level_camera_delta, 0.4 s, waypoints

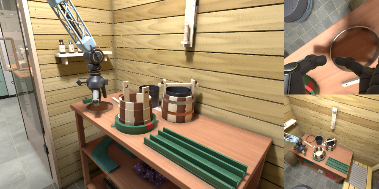R -254 359 908, 0 100 1, -12 -1 99, 20, tips 0 -24 158, 30 124 158, 0 19 160, -30 121 160. Camera 1191, 0 31 95, 100 0 0

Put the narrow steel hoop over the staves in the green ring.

R499548498500500500497t500502499i500501499m500501500r500503497
